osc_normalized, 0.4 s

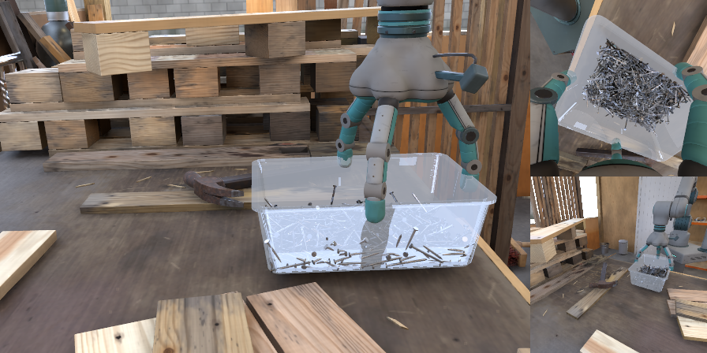R 397 261 100, -1 -1 -100, 69 72 -1, 184, tips 0 -91 182, 97 50 174, -98 50 174. Camera 56 832 328, 68 -66 -32, -71 -71 -3

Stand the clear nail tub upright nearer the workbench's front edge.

[-0.050, -0.042, -0.087, 0.000, 0.000, 0.000, -0.86, 0.000, 0.000, 0.000, -0.006, 0.008, -0.002, 0.000, 0.000, 0.000]
